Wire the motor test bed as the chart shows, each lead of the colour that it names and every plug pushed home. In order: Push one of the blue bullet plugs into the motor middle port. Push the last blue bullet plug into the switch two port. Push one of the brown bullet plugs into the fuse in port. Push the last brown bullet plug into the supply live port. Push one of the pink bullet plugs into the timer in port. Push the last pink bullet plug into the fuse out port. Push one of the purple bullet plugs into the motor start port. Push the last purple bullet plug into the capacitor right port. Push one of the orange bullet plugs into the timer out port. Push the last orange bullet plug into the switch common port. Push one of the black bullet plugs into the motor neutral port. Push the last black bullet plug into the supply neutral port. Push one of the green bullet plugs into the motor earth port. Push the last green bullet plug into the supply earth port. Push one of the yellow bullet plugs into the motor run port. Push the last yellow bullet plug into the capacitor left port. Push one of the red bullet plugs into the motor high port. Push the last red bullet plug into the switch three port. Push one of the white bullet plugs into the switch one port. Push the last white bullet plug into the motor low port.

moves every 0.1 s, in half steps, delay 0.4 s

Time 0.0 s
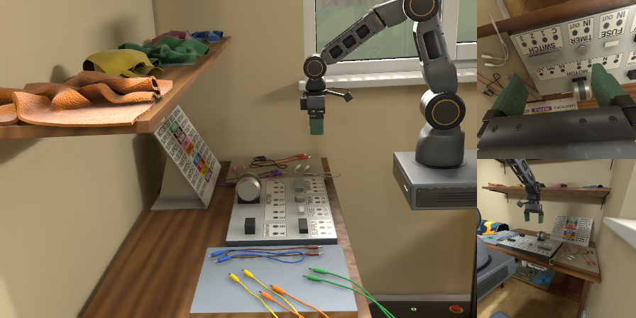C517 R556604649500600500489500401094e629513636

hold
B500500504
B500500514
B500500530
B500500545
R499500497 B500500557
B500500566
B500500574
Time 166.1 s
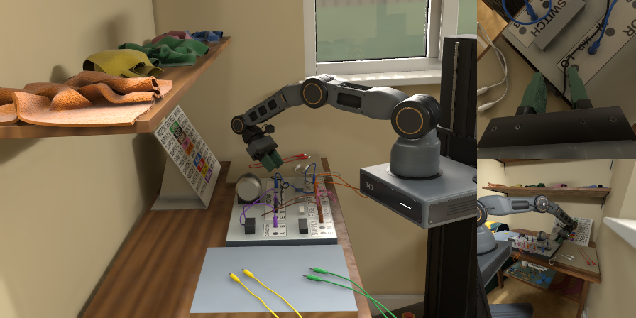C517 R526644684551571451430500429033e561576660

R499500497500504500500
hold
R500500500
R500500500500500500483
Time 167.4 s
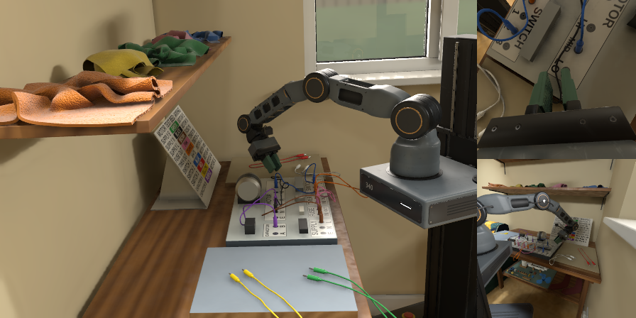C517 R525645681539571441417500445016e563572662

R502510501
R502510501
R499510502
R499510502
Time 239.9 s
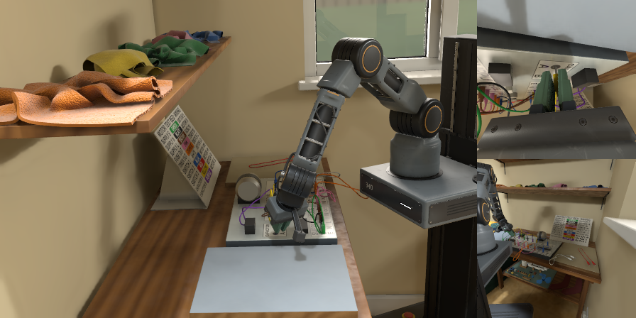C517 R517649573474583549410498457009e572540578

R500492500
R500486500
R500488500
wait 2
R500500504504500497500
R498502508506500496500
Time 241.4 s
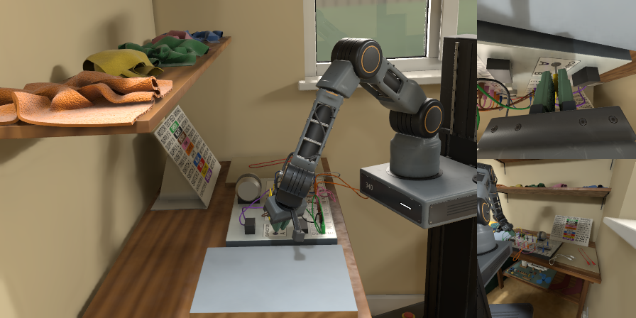C517 R517648574476582551410500457009e572540578

R500508500
R500508500
R500508500
R500508500
R500508500
hold
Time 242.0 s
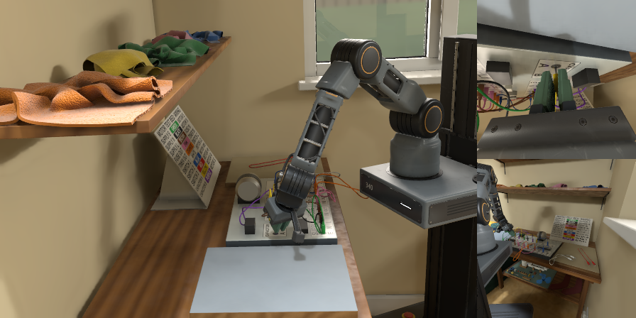C517 R517649574476582551410500457009e572541578

hold
hold
hold
R501506503
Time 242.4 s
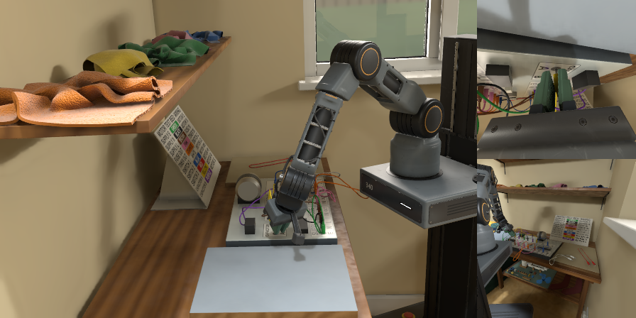C517 R517650574476582551410500457009e571542577

R501510503
R502516501498500499500
R502520501
R502520501
hold
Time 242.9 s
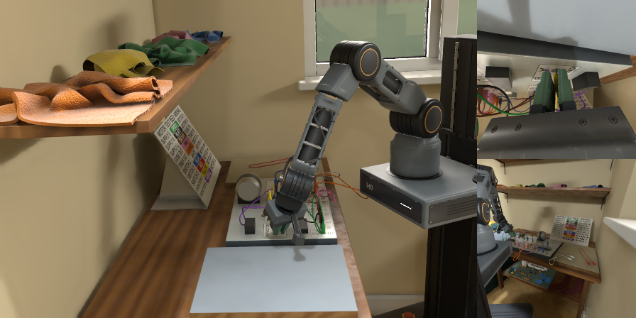C517 R517651574475582551410500457009e571542577

hold
R499504502
R499500502499500497510
R499500502499500497509
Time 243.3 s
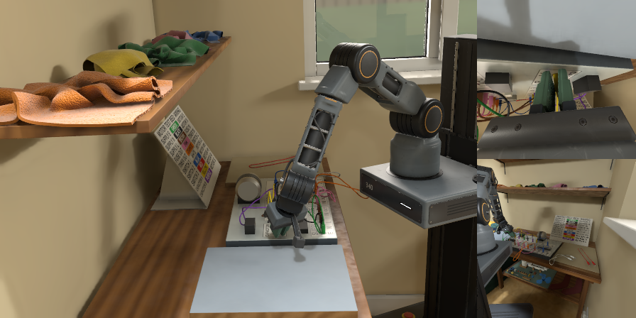C517 R517652574475582551410500457009e570543577

hold
hold
R502496496
R506484487
R511468478498500499500
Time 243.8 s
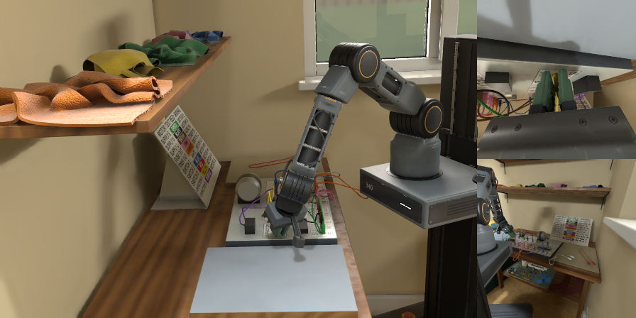C517 R517652574476583551410501457014e570543577

R514444494498496490500
R517430520496490480500
R515432556494486471500
R511448586494484468500
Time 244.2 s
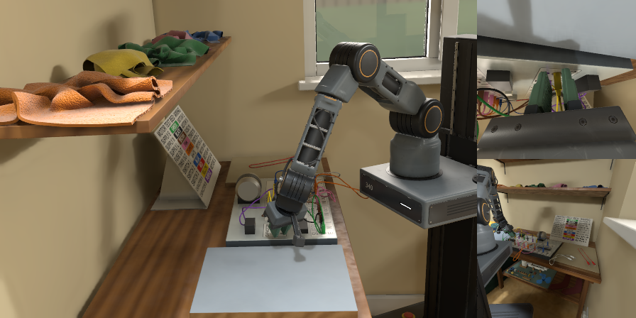C517 R517651573476583551410501457018e571542577

R509460603494484466500
R509466607495484469500
R510470605495482469500
R509474607493482470516
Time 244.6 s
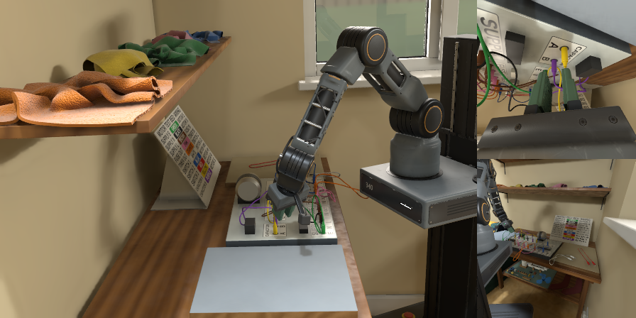C517 R521638577483587547413510451018e577533584

R510478610493482470500
R512484611493484470500
R515488610494482471500
R516490608492482471500
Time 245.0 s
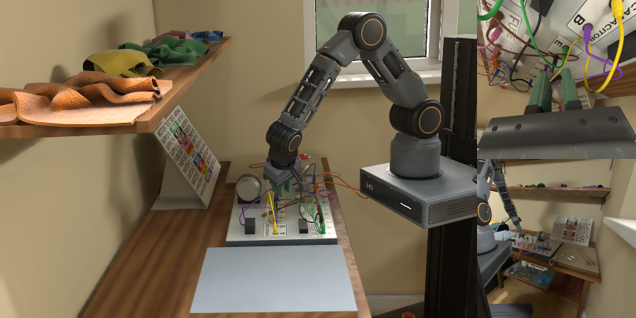C517 R523631598498591542424526440018e579525597

R517490611492482471500
R517492611492482471500
R518494612491482473500
R519496610491482473500
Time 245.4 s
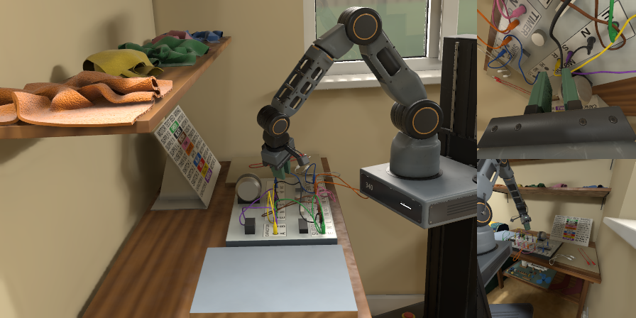C517 R526627621513592537439537430018e580523609

R520496613491482473500
R519498610489482472500
R521498611488482474500
R523500612488480474500
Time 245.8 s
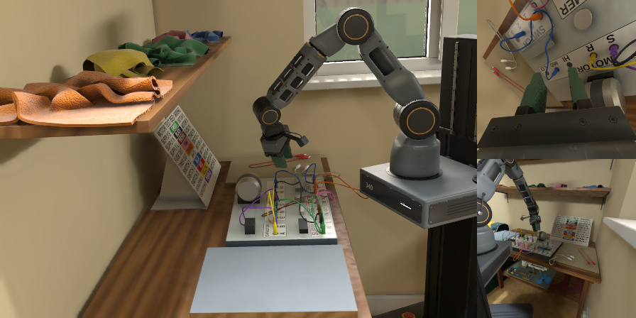C517 R530626644527591533457542420034e579524619

R524502610490480475500
R524506610489480472500
R525512608488482474500
R525516608488482474500
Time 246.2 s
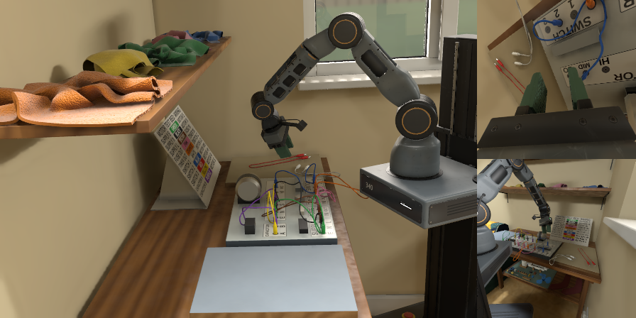C517 R535625667540587529476540412034e576528630

R526518609488480474500
R525522608488480474500
R526526606488480474500
R528528605488480474500
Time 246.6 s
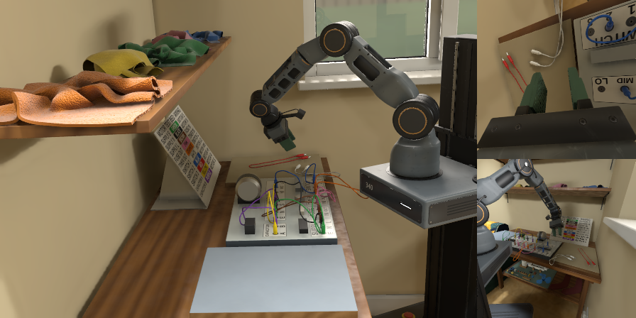C517 R540626690552581527495534406034e573535642

R530532606488478474500
R529534604487478476500
R530536602487478476500
R530540597490480475500
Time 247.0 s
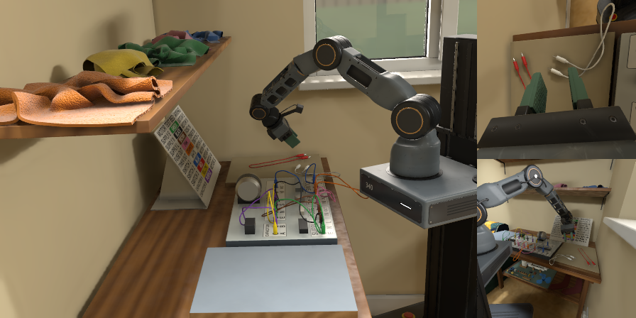C517 R546630712562573527513524404034e570547654

R525550579491482478500
R519554556493486483500
R508548529496490489500
R499538506
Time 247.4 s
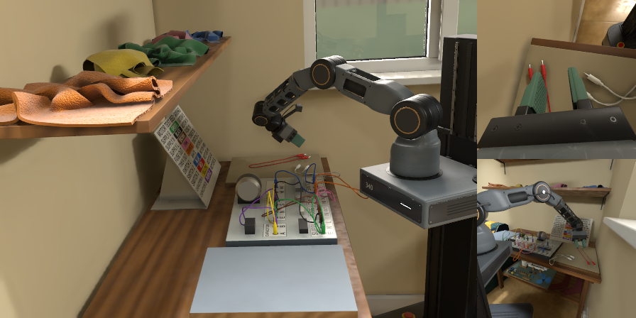C517 R553637734571565529530510405034e570564666

R495522497
hold
hold
hold
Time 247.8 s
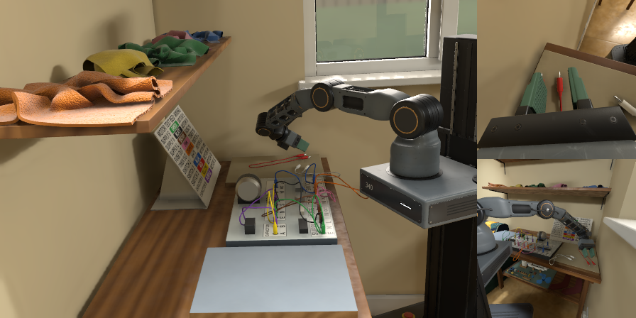C517 R558647747575557532539500408034e570583672

R498500499
R498502499500500500483
R502510501
R505520503499498502500
R505524503
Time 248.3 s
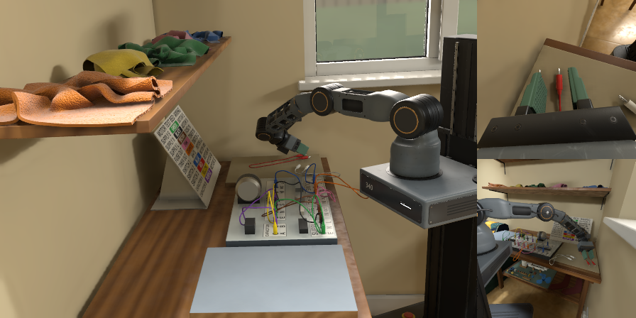C517 R557649746575557533540500409034e570585672

R502520501
R500516500
R500512500
R500508500
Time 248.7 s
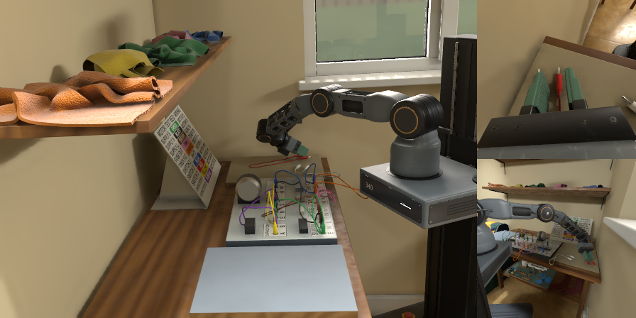C517 R558652747575558534541500409022e570586672

hold
hold
R500504500500500500483
hold
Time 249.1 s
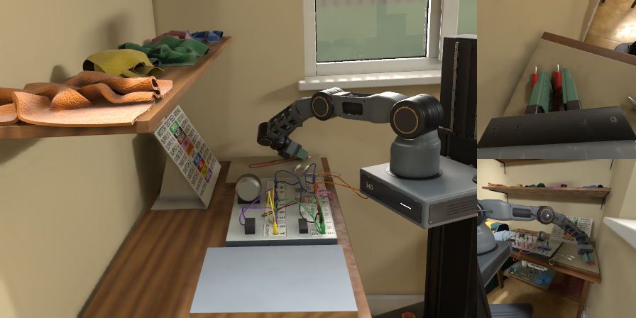C517 R558655747574558534541500409017e570589672

hold
hold
hold
hold
hold
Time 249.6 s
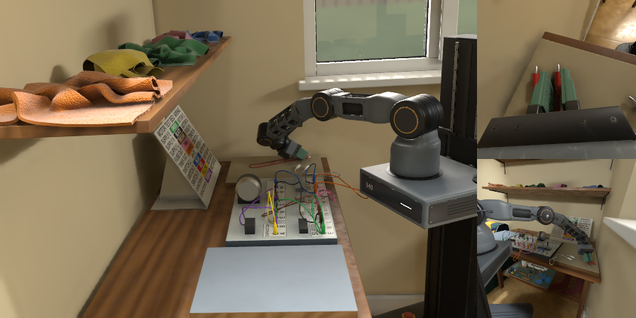C517 R558655747574557534541501409011e570590672

hold
R502484501
R500462500499500502500
R494440486502500514500
R484434465504502524500
R478440449506502532500
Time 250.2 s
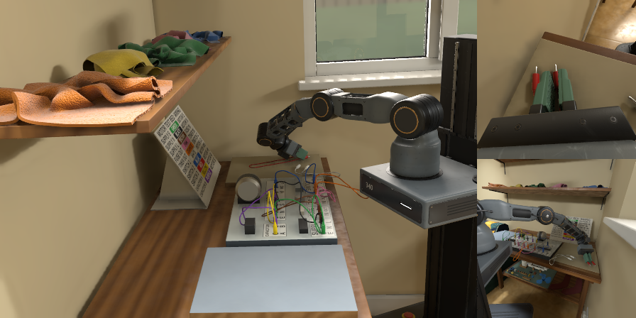C517 R558655747575557534541500409009e570590672

R476456439505504536500
R476466435504504538500
R475468434506504538500
R475472434506504538500
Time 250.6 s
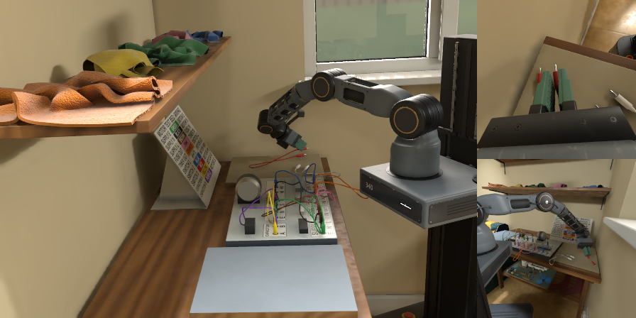C517 R556643742567565535541507409009e571573670

R476474432504504538500
R476474432504504538500
R476474432504504538500
R476474432504504538500
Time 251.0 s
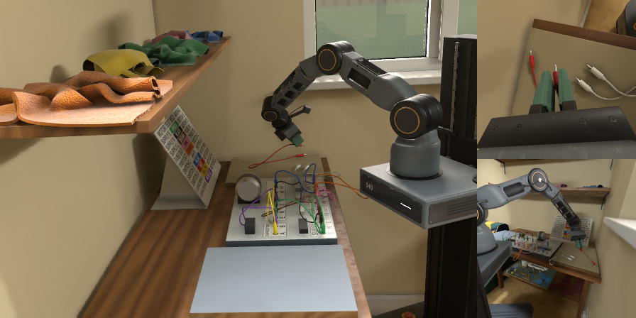C517 R550636729549579538535522409009e574551662

R476474430502504537500
R477474429501504538500
R477476429501502538500
R476476426499502538500
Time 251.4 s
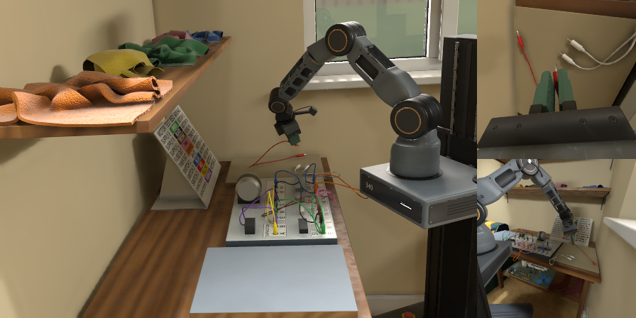C517 R545631715527588540525534409009e580535652

R475478423497504537500
R476484421495504538500
R476490421492504538500
R475496419490502538500
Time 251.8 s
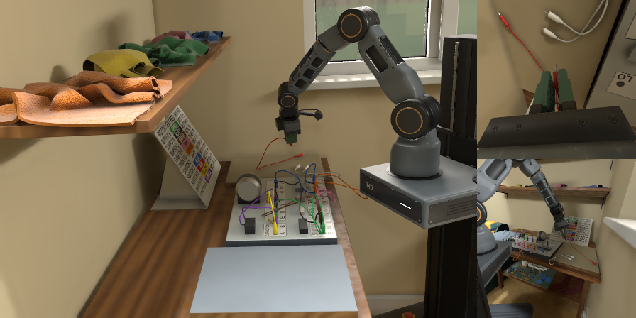C517 R540626700503591541513541410009e587525642

R474500418487502536500
R474508418483500534500
R475512423480500531500
R483514445485498522500
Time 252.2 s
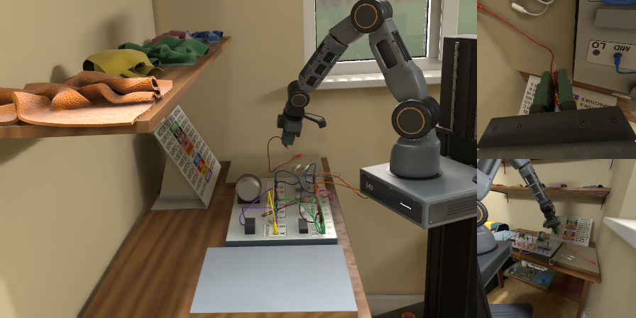C517 R535622684479590539499539408009e594518632

R488510465489498513500
R491510478493498510500
R492508480494500508500
R495508479492498507500
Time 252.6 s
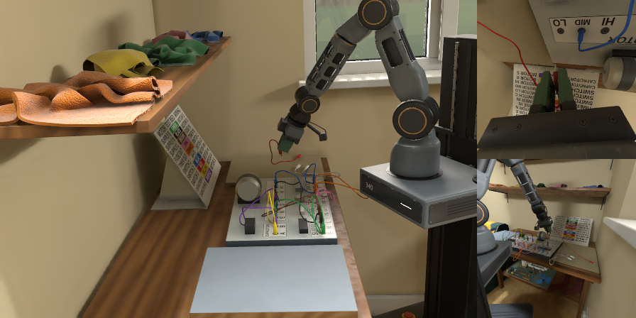C517 R530624668459586529490527404009e598516627

R494508477490498506500
R493508474488498507500
R488520461480496513500
R485538450474496516500
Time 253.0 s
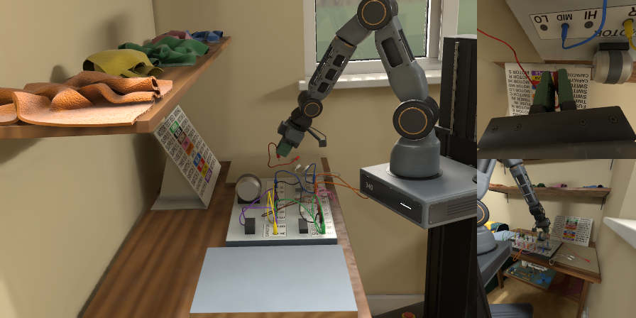C517 R528625663453585524489522403009e597516627

R488558461479496512500
R495570479486496506500
R498560495492496503500
R502540501
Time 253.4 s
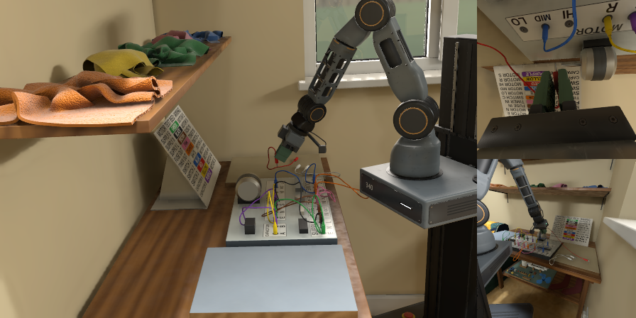C517 R526629656446583514490510401009e595516627

R501520503
R502508501501500498500
hold
hold
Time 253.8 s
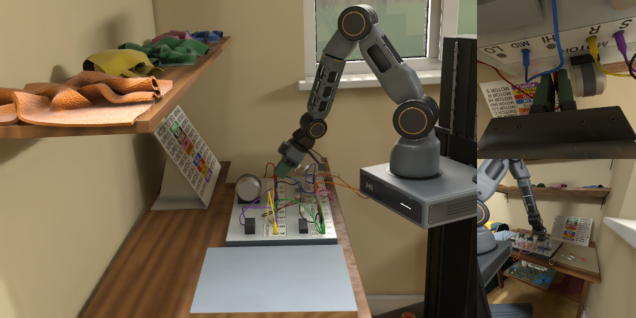C517 R525641652442581504493500400009e585523633

R498512504
R497522505497502501500
R500524504
R501520503
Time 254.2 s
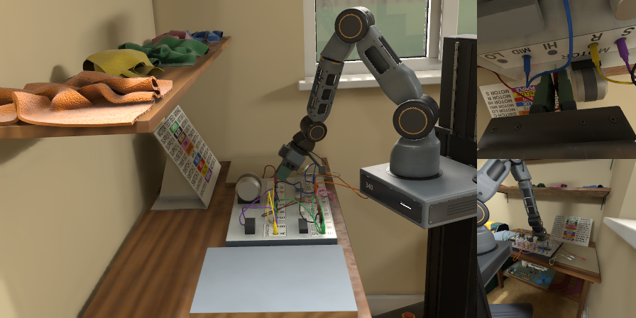C517 R525643652442582505493500400009e583524634

R500516500
R500514500
R500508500
hold
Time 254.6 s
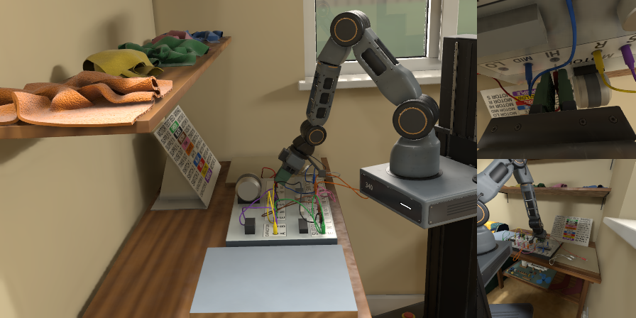C517 R525647653442581504492499400009e580527636

hold
R500504500
R500510500
R500516500
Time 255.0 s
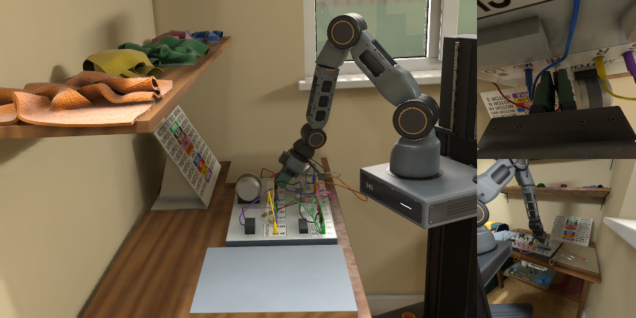C517 R525649653442581504492499400009e578529637

R500520500
R503520499
R503518499
hold
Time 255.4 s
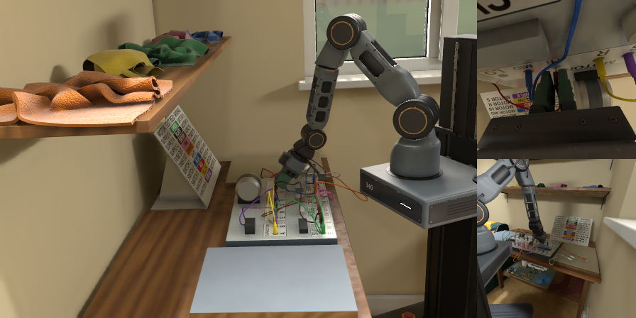C517 R525650653442581504492499400009e578529637

hold
hold
hold
hold
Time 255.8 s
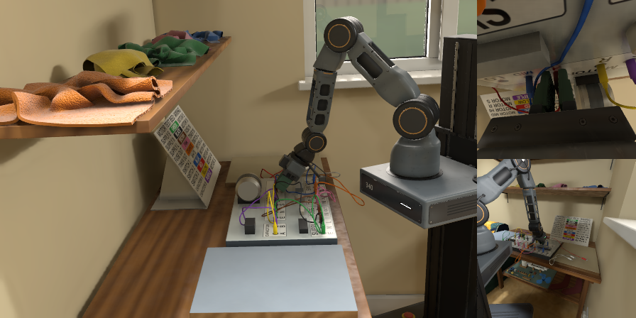C517 R525652653441581504492499400009e576531638

hold
hold
hold
R501504498
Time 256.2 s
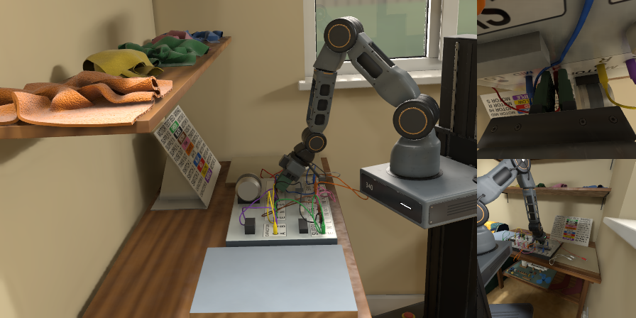C517 R525652653441581504492499400009e576531638

R501500498499500497510
R501500498499500497508
hold
R500498500
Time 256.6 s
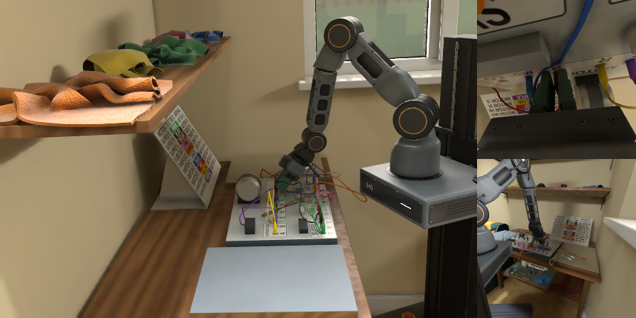C517 R525652653441581504492499400009e576531638

R502498501
R506492501
R513482500502500501500
R530454506506498496500
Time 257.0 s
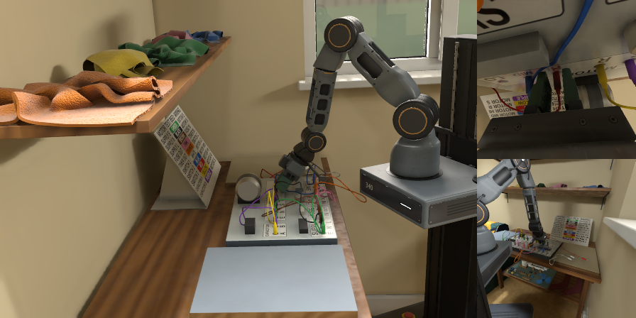C517 R525652653442581504492499400019e576531638

R544432515513496491500
R541432534522492486500
R528446552529490481500
R518458563531488477500
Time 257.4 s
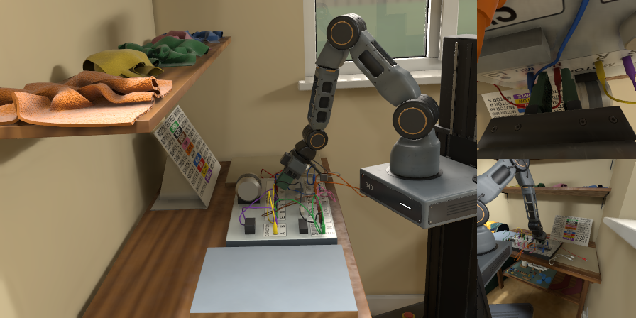C517 R527649653442581505492500400017e578529638

R515462565529488477500
R511464568529488477500
R508466569530488475516
R508472569527488473500
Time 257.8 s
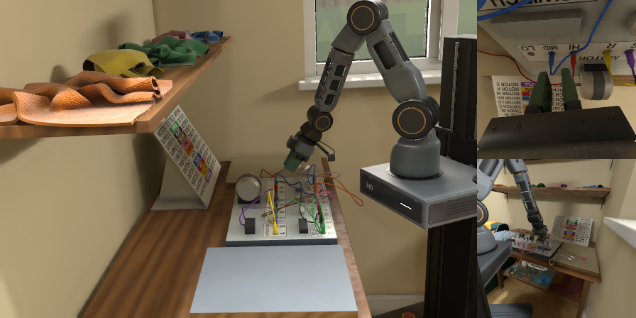C517 R534636660451586515499517401017e591519632

R508476569525488472500
R508484569523486471500
R509490572522486469500
R508496569520486468500
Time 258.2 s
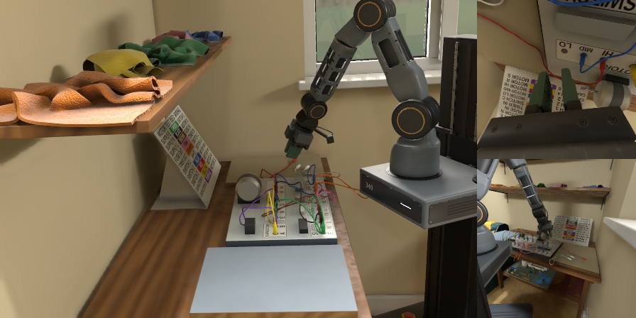C517 R537629674464588530512536407017e596517631

R509500567520484469500
R510504565518484469500
R510508565516484468500
R507512563516486468500
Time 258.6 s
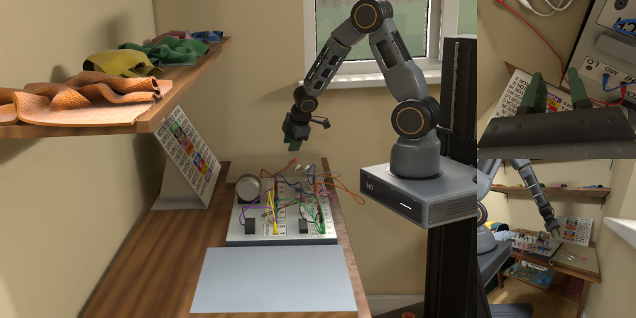C517 R539626688480589541529545416033e595518634

R507516563514486467500
R508516560514486467500
R508518560514484467500
R508518560515484465500
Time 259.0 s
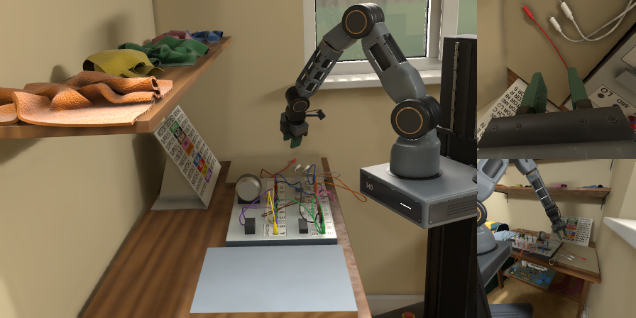C517 R542628702495587550549546426033e590522639

R508520560512486466500
R507520557512486466500
R507520557512486466500
R506520556513486464500
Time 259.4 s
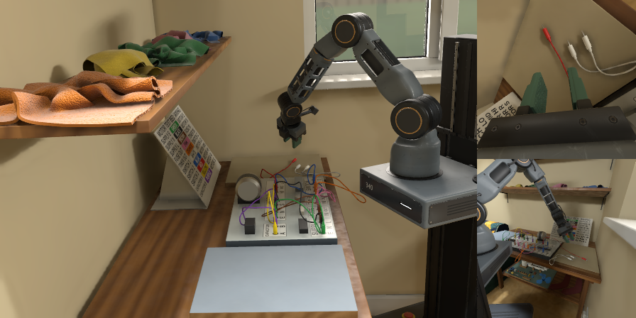C517 R543631714509581558567538436033e584529646

R506522556512486466500
R507526555511486465500
R507530553511486465500
R506540543511488470500
